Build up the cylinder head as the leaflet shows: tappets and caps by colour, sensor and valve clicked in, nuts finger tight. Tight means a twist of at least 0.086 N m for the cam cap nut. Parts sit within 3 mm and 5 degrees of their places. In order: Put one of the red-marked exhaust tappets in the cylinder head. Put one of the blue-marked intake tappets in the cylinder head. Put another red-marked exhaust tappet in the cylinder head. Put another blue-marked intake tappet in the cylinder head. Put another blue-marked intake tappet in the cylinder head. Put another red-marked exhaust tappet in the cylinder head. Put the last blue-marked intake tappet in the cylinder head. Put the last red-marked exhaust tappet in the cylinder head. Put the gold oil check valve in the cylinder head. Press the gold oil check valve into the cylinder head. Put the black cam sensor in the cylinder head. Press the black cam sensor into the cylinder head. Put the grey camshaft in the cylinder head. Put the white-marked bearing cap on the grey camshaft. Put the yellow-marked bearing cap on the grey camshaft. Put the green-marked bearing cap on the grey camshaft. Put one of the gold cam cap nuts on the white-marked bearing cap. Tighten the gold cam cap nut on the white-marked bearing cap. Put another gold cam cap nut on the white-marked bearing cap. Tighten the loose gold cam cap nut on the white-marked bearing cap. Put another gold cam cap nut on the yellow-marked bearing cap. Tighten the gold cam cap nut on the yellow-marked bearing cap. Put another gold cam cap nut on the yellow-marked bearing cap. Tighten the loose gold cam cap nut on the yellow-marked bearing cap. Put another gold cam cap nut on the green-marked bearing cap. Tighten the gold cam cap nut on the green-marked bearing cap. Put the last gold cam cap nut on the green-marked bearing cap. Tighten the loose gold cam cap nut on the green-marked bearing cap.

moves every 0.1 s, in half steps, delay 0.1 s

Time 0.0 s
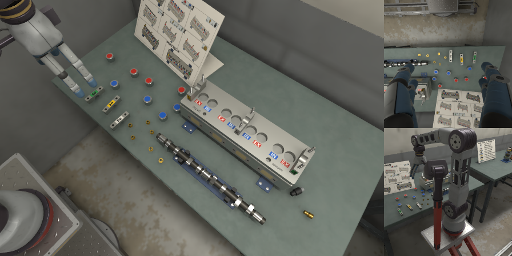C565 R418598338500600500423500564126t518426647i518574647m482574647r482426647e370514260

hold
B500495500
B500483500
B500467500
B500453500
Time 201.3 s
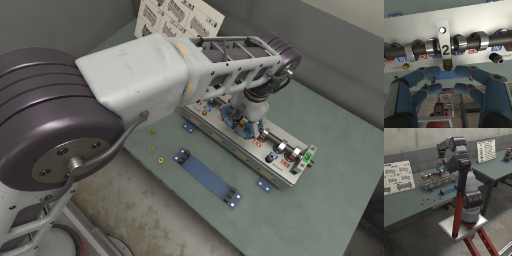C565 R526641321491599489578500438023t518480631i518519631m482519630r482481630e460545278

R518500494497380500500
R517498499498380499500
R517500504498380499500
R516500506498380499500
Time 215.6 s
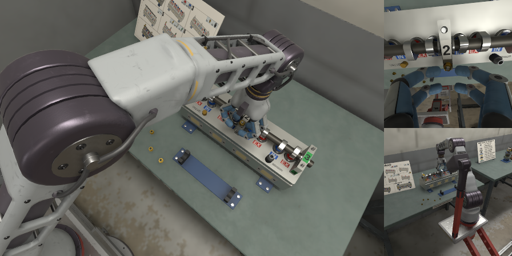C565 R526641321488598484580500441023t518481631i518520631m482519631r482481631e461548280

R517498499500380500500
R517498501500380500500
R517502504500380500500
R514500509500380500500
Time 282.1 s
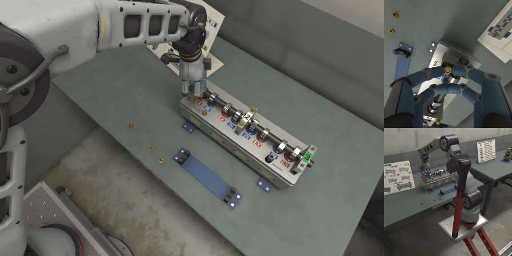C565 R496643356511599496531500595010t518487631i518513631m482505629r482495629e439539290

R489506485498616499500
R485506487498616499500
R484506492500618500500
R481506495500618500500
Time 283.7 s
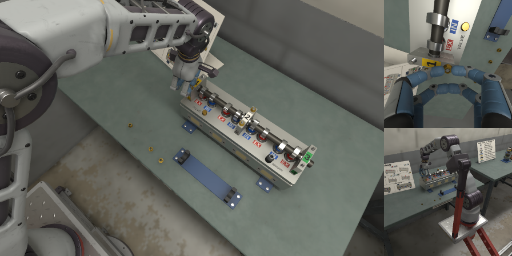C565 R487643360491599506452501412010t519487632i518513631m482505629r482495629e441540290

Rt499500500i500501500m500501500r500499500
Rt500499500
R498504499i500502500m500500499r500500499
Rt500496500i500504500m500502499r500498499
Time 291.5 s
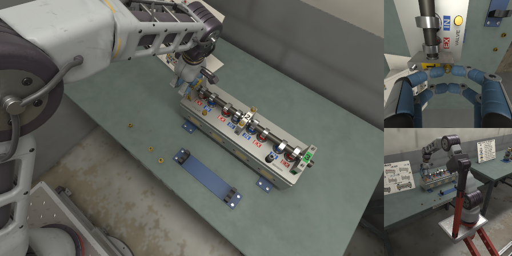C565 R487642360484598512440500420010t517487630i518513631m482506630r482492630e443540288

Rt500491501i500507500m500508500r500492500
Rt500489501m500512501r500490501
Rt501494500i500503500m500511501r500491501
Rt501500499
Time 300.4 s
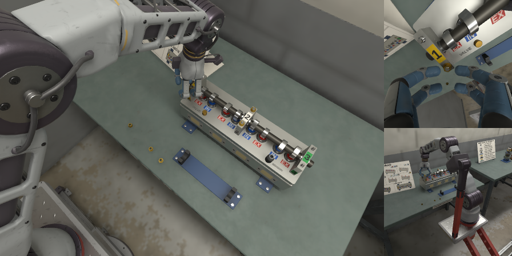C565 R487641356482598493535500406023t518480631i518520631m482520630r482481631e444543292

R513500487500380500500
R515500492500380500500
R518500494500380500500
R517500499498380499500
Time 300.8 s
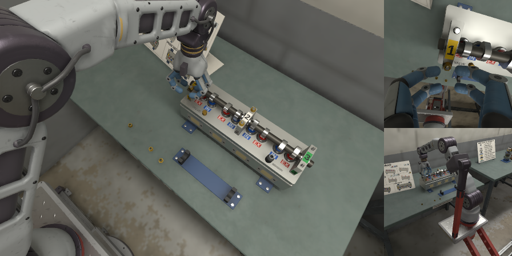C565 R490641353493598482594501467023t518480631i518520631m482520630r482481631e442544295

R517500501498380499500
R516500506500380500500
R515498510500380500500
R513500513500382500500
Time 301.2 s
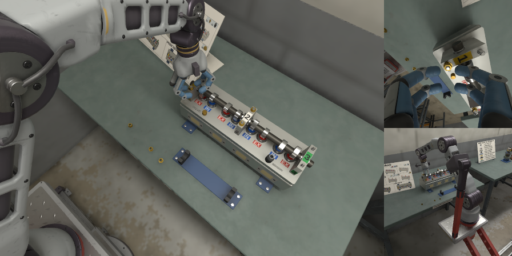C565 R494641353510598483586500552023t518480631i518520631m482520630r482481631e438541294

R508500515500382500500
R506500515500382500500
R501500517501384498500
R499500517501390498500
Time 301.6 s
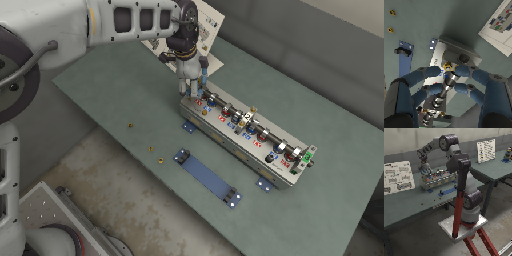C565 R496641356519598496516501599023t518480631i518520631m482520630r482481631e436538290

R497504516500394500500t500501500r500501500
R494504513500396500500t500504500i500496500m500496500r500504500
R491504511500398500500t500505500i500495500m500495500r500505500
R489504509500400500500t500504500i500495500m500495500r500505500
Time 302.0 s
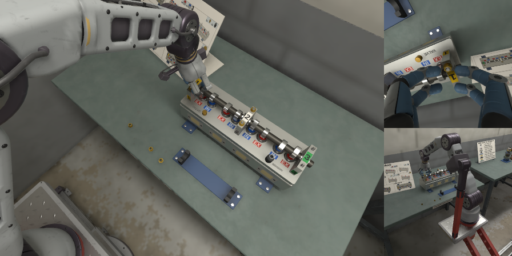C565 R495642360516598511442500581021t518482631i518519631m482519630r482482631e436535287

R488506508500400500500t500503500i500495500m500495500r500505500
R486506504500402500500t500503500i500495500m500495500r500505500
R489504504500432500500t500503500i500495500m500495500r500505500
R496500502500470500500t500498500i500500499m500495500r500505500
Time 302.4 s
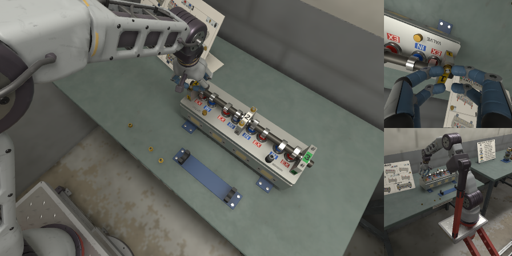C565 R492643362505598519403500522011t518486631i518513631m482512631r482488631e438536286

Ri500500499m500495500r500505500
Rm500495500r500505500
Rt500504498i500495497m500497498r500504497
R500500500500504500500t500514492i500481488m500484488r500516487
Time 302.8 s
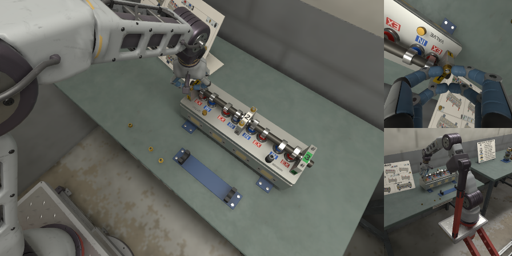C565 R491643362502598520400500509013t518484631i518513631m482507631r482493631e439536286

R504500498500534500500t500521486i500471478m500474477r500526476
R511500496500570500500t500522484i500467471m500471473r500529472
R512502495500592500500i500469474r500529473
R512502492500600500500t501522483i500467473m500471474r500529474
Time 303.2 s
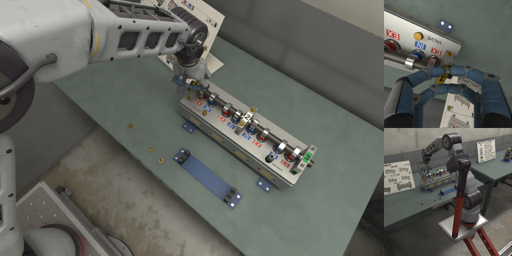C565 R493643362507598519406500533007t518488630i518511630m482505629r482495629e438536286

R512502489500602500500
R509502486500602500500
R507504485500604500500
R503504484500608500500
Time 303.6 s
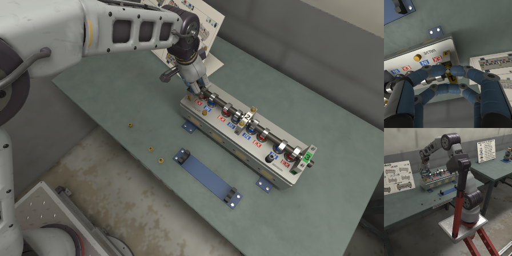C565 R495642360517598509452500588007t521488630i518512630m482505629r482496629e436536287

R500504482500612500500
R497504482500614500500
R494504482500618500500
R490504484499620502500
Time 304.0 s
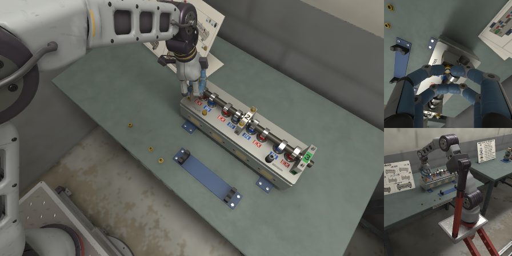C565 R496642356519598494530500595007t521488630i518512631m482505629r482496629e436538291

R486504486499620502500
R483504489499620502500
R482504493500620500500
R481504497499622502500
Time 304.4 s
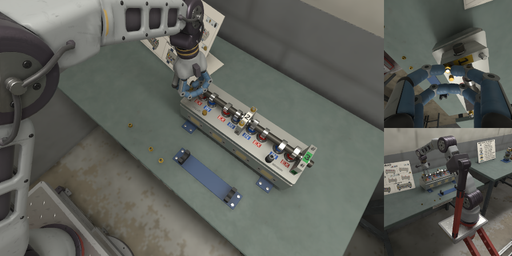C565 R493642353508598482592500538008t521488631i518512631m482505629r482496629e439542294

R482504500499622502500t497523482i501467471r500529473
R483504504499620502500i501467471
R484504507500620500500i501467471
R487504510502620501500t502523482i501467471
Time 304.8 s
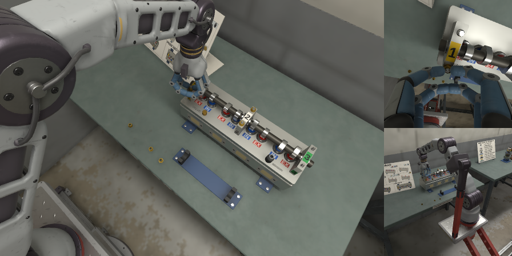C565 R489642353491598483588500453008t517488631i518512631m482505629r482496629e442545295

R487504513500620503500i501467471
R493504515500620503500
R497504516502622501500
R501504517502622501500
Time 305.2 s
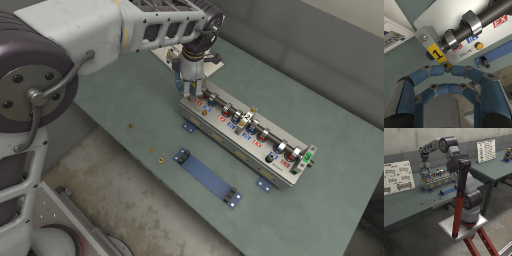C565 R486642356481598496521500402008t520488631i518512631m482505629r482496629e444543292

R504504517500620503500t498523483i501468473m500472475r500528475
R505504512500590503500t498512493i501482490m500484490r500516490
R503504505502544501500t500499500i500499500m500499500r500501500
R500506500i500500499m500500501r500500501
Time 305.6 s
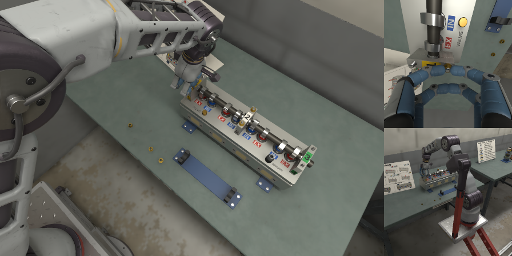C565 R487642360484598511445500417007t519489631i518512631m482505629r482496629e443540289

Rt501498500m500500499r500500499
Rt501498501i500501500m500500499r500500499
Rt501498502i500502501m500501499r500499499
Rt500493501i500507500m500505499r500495499
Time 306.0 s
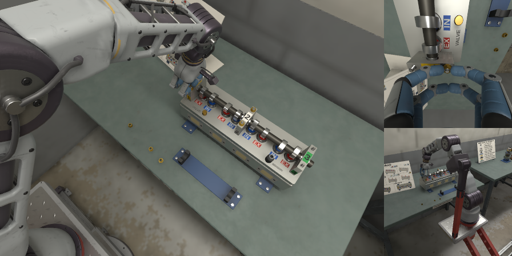C565 R487643360484598512440501420010t520486631i518512630m482507630r482494630e443540288

Rt499490501i500509500m500508500r500491500
Rt499488501i500506500m500510501r500489501
Rt498490499i500502500m500508501r500491501
Rt499492500
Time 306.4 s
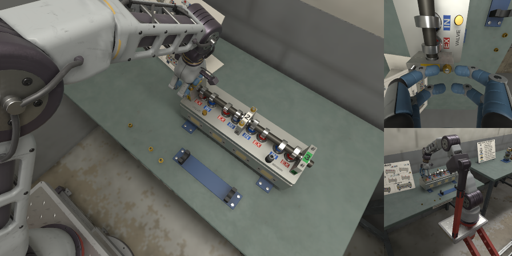C565 R487643360484598512441501420027t520477632i518520631m482515630r482486630e443540288

Rt499495500
Rt500501500
Rt500503499
Rt500504499
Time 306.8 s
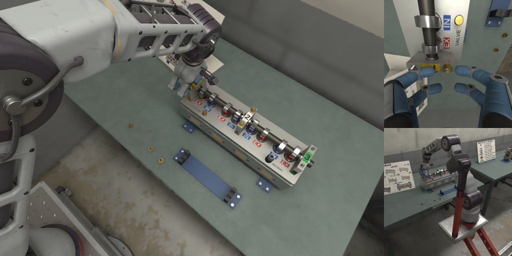C565 R487643360484598512441501419033t518471631i518520631m482519631r482481630e443540288

Rt500504500
Rt500504500
Rt500503500
Rt500503500
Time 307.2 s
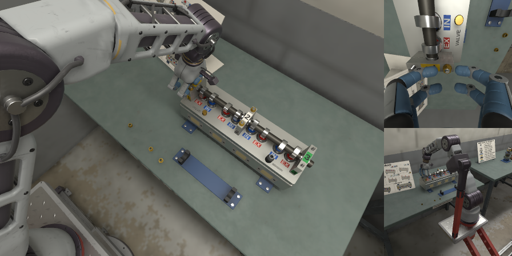C565 R487643360484598512441501419028t518476631i518520631m482519631r482481630e443540288

Rt500503500
Rt500503500
hold
hold
R498498493498452499500t500501500
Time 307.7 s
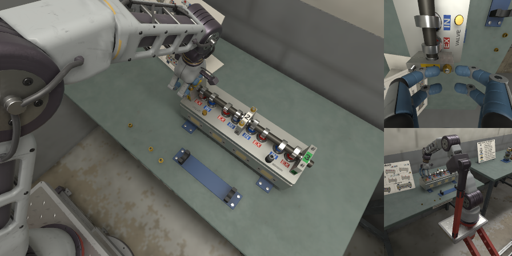C565 R487643360484598512441501419024t518480631i518520631m482519631r482481630e443540288

R493496486498404499500
R496494483500382500500
R499494483500380500500
R504496483499380502500
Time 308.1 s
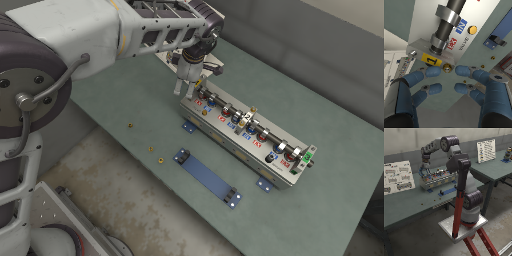C565 R486642358481598502492501400023t518480631i518520631m482519631r482481630e444542291

R506496484497380500500
R510496485498380499500
R512498489500380500500
R516500490500382500500
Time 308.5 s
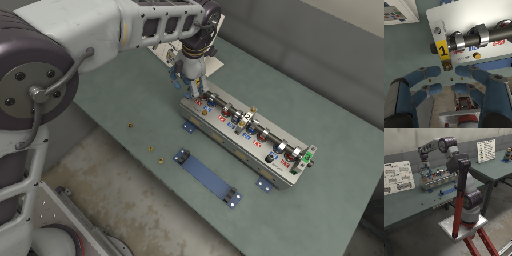C565 R488641354486598486572500430023t518481631i518520631m482519631r482481630e443544294

R518502494500382500500
R517500499500380500500
R516500503498380499500
R516498506498380499500
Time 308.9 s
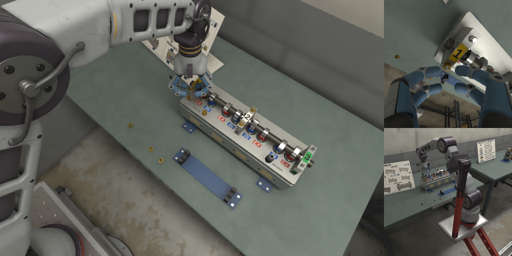C565 R492641352501598481600500510023t518481631i518520631m482519631r482481630e440543295

R515498510500380500500
R513500513500380500500
R508500515500382500500
R504500517500384500500
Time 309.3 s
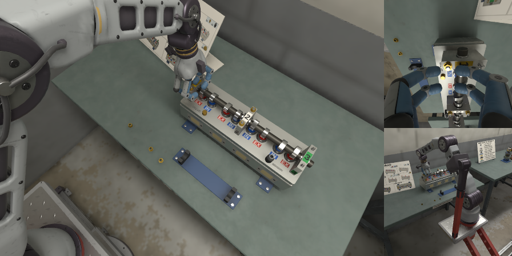C565 R495641354516598489556500583023t518481631i518520631m482519631r482481630e437539292

R503500515500384500500
R500502516500388500500
R497504516500394500500
R493504515500398500500t500504500i500496500m500496500r500504500
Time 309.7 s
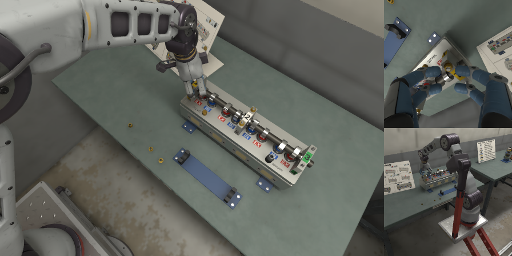C565 R496642358519598504476501597023t518481631i518520631m482519631r482481630e436536288

R491504511500398500500t500505500i500495500m500495500r500505500
R489504509500400500500i500495500m500495500r500505500
R488504508500400500500t500503500i500495500m500495500r500505500
R486506507500402500500t500503500i500495500m500495500r500505500
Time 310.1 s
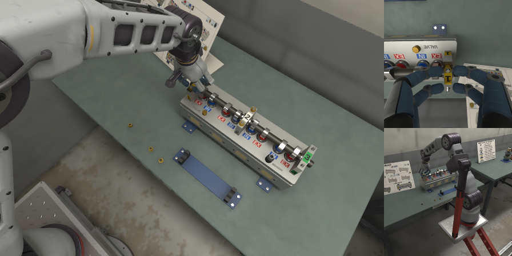C565 R494642361511598516417501556015t518485631i518516631m482515631r482485630e437536286

R490504502502432501500t501500500i500495500m500495500r500505500
R494500500502470501500t500497500i500499500m500495500r500505500
Rm500495500r500505500
Rm500495500r500505500
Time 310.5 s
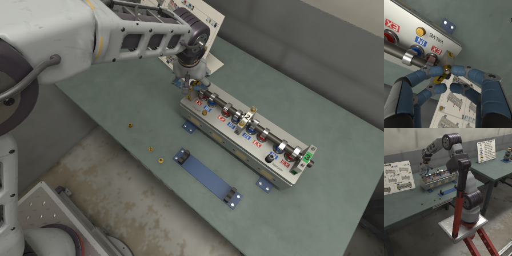C565 R491643362502598520401500510011t519485631i518513632m482509631r482491631e439536286

Rt500504499i500494497m500497498r500503498
Rt500514493i500481488m500484488r500515488
Rt500521486i500471477m500474477r500525477
Rt500523482i500467470m500472473r500528473
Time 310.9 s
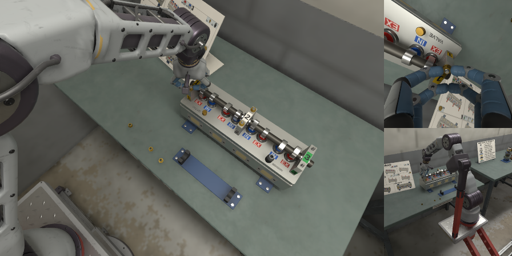C565 R491643362502598520400500510011t518486631i518512631m482506630r482494629e439536286

Rr500528475
R502500501500504500500t500524482i500465469m500471474r500529475
R506500500500534500500
R511502496500570500500i500464468
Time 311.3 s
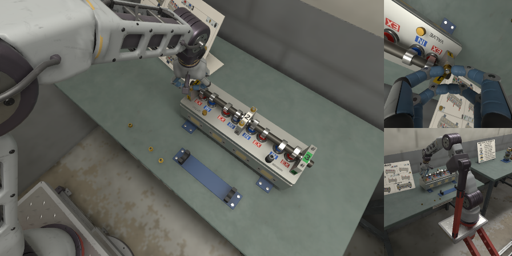C565 R492643362502598520401500511010t519487631i518513632m482505629r482495628e439536286

R512502492500592500500
R511504491500600500500
R510504488500600500500t498522481i500464466m500471473r500529474
R509504486500602500500
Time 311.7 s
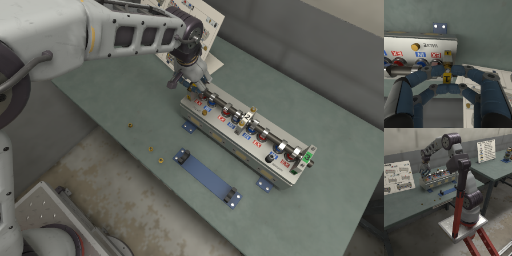C565 R494643361513598515424500565009t520488631i518513633m482505629r482495629e437536286

R506504484499604502500
R501504483499608502500
R500504482500612500500
R495502481500614500500
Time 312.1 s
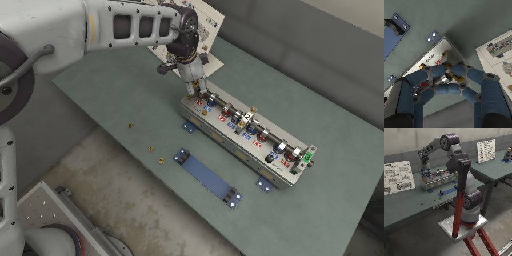C565 R496643358519598502489500599007t521489630i518513633m482505629r482495629e436537289

R493502481500618500500
R490502484497620500500t497520484i501464465
R486502486497620500500
R484504492500620500500
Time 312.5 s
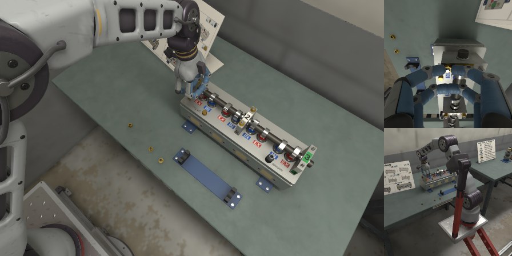C565 R495643354515598487568500573007t521489630i518513633m482505629r482495629e438540293

R481504495500620500500i501464464
R483504499500620500500i501464464
R482504503500620500500i501464464
R484504507502620501500t496519485i502464463
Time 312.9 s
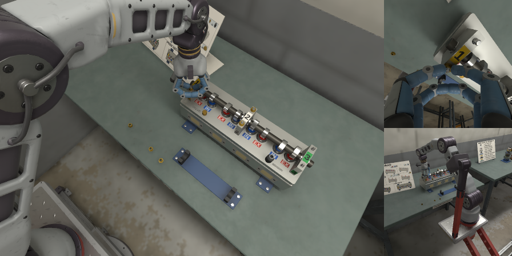C565 R491643352500598480600499495007t522490629i518513633m482505629r482495629e441544295

R484502510500620503500i502464463
R487502513500620503500i502464463
R490504515499620502500i502464463
R494504516500620500500t497518486i502464462
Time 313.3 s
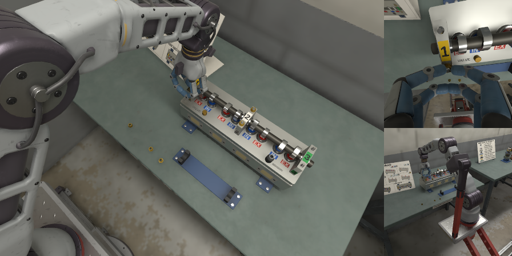C565 R487643354484598488561500420006t521491628i518513633m482505629r482495629e444544294

R497504516502620501500i502464462
R499504517502620501500i502464462
R500502518500620503500t500522485i502465463r500529473
R501502514500590503500i502467468
